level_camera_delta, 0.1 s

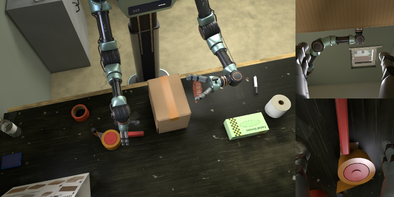R -191 1228 457, -5 100 -2, 2 -1 -100, 126, tips 0 -75 145, 12 74 147, -12 75 147. L 187 1085 643, -98 0 -21, 20 -13 -97, 126, tips 0 75 145, 12 -74 147, -12 -74 147. Base. Camera 1318, -5 88 47, 100 5 0

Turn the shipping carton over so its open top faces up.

R501484509505510497500i500500500m500500500 L500500500500500500500i500501501m500500500 B500500500
